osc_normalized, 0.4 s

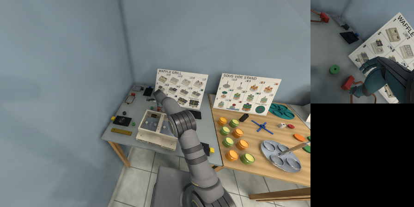R 621 276 72, 0 -1 -100, 100 1 0, 50, tips 13 8 105, 20 70 106, 5 70 106. Base. Camera 19 177 694, 69 15 -71, 21 -98 0

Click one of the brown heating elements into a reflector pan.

[-0.005, 0.002, -0.102, 0.000, 0.000, 0.000, -0.24, 0.000, 0.000, 0.000, 0.000, 0.000, 0.000, 0.000, 0.000, 0.000, 0.000, 0.000, 0.000]
